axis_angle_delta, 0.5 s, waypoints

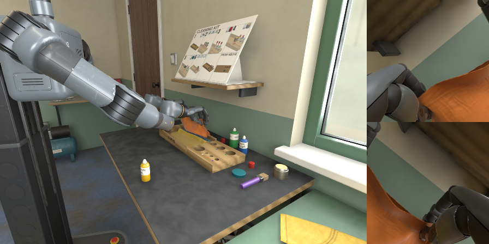R 645 112 127, 54 21 -82, 76 29 58, 0, tips 16 39 124, 24 51 125, 6 50 126, -13 48 121. L 588 276 127, 54 21 -82, -77 -29 -58, 0, tips 11 -41 123, 23 -46 123, 6 -54 126, -13 -48 121. Camera 375 -814 417, 18 94 -29, 98 -19 -1

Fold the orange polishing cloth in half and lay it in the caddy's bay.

right position: 0.4 0.1 -2.4; rotation: -0.02 -1.00 0.05 0.6; thumb: 0.7 4.2 -2.4; index: -0.2 -2.7 -1.4; middle: 0.0 -1.5 -0.9; ring: 0.0 0.0 0.0
left position: 0.3 0.1 -2.4; rotation: 0.14 -0.99 0.07 0.7; gripper: 0.1; thumb: 1.2 -3.9 -2.3; index: -0.2 2.1 -1.2; middle: 0.0 1.6 -0.9; ring: 0.0 0.0 0.0
